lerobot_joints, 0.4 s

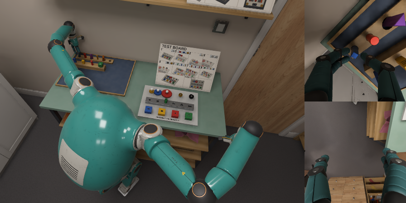R joints 104 141 -69 109 115 -99 -30, 272 -555 1013, 0 0 -100, 89 46 0, 126, tips 0 -75 146, 12 74 147, -12 74 147. L joints 92 104 -89 49 -62 81 -140, 398 734 859, -1 0 -100, -25 -97 0, 25, tips 0 21 145, 12 -21 146, -12 -21 146. Torso joints 372. Base. Camera -219 -424 1824, 50 33 -80, 60 -80 5
{"right_j1.pos": 104.4, "right_j2.pos": 140.6, "right_j3.pos": -69.4, "right_j4.pos": 108.8, "right_j5.pos": 115.4, "right_j6.pos": -98.7, "right_j7.pos": -29.9, "right_grip.pos": 100, "right_thumb_x.pos": 0.0, "right_thumb_y.pos": -74.9, "right_thumb_z.pos": 145.6, "right_index_x.pos": 11.5, "right_index_y.pos": 73.7, "right_index_z.pos": 146.7, "right_middle_x.pos": -11.5, "right_middle_y.pos": 73.7, "right_middle_z.pos": 146.7, "left_j1.pos": 92.3, "left_j2.pos": 104.1, "left_j3.pos": -89.1, "left_j4.pos": 49.1, "left_j5.pos": -62.4, "left_j6.pos": 80.9, "left_j7.pos": -140.2, "left_grip.pos": 20, "left_thumb_x.pos": 0.0, "left_thumb_y.pos": 21.4, "left_thumb_z.pos": 145.2, "left_index_x.pos": 11.5, "left_index_y.pos": -20.5, "left_index_z.pos": 146.4, "left_middle_x.pos": -11.5, "left_middle_y.pos": -21.1, "left_middle_z.pos": 146.1, "t1.pos": 371.7, "forward.pos": 0.0, "left.pos": 0.0, "turn_left.pos": 0.0}

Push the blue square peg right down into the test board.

{"right_j1.pos": 104.4, "right_j2.pos": 140.6, "right_j3.pos": -69.4, "right_j4.pos": 108.8, "right_j5.pos": 115.4, "right_j6.pos": -98.7, "right_j7.pos": -29.9, "right_grip.pos": 100, "right_thumb_x.pos": 0.0, "right_thumb_y.pos": -74.9, "right_thumb_z.pos": 145.6, "right_index_x.pos": 11.5, "right_index_y.pos": 73.6, "right_index_z.pos": 146.8, "right_middle_x.pos": -11.5, "right_middle_y.pos": 73.6, "right_middle_z.pos": 146.8, "left_j1.pos": 92.0, "left_j2.pos": 104.0, "left_j3.pos": -89.1, "left_j4.pos": 49.2, "left_j5.pos": -62.2, "left_j6.pos": 80.6, "left_j7.pos": -140.2, "left_grip.pos": 14, "left_thumb_x.pos": 0.0, "left_thumb_y.pos": 17.4, "left_thumb_z.pos": 145.2, "left_index_x.pos": 11.5, "left_index_y.pos": -16.5, "left_index_z.pos": 146.3, "left_middle_x.pos": -11.5, "left_middle_y.pos": -17.1, "left_middle_z.pos": 146.1, "t1.pos": 371.7, "forward.pos": -0.1, "left.pos": 0.0, "turn_left.pos": 0.0}
